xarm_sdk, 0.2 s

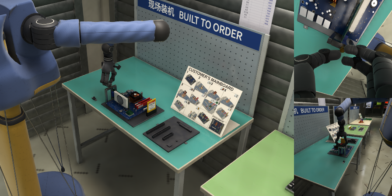R 532 -149 130, -1 1 -100, -96 -29 0, 3, tips 0 -16 159, 15 11 160, -15 7 159. Base. Camera -778 -1670 1309, 62 56 -54, 67 -74 1
arm.set_servo_cartesian([532.2, -149.1, 129.8, 179.8, 0.9, -73.3])
arm.set_gripper_position(17)
arm.move_thumb(0.0, -16.1, 159.1)
arm.move_index(15.2, 11.4, 160.4)
arm.move_middle(-15.2, 7.4, 158.8)
base.move(0.0, 0.0, 0.0)

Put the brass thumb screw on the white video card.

arm.set_servo_cartesian([535.6, -149.4, 128.5, 179.7, 0.9, -97.8])
arm.set_gripper_position(0)
arm.move_thumb(0.0, -12.2, 156.7)
arm.move_index(15.2, 6.4, 158.0)
arm.move_middle(-15.2, 7.7, 158.2)
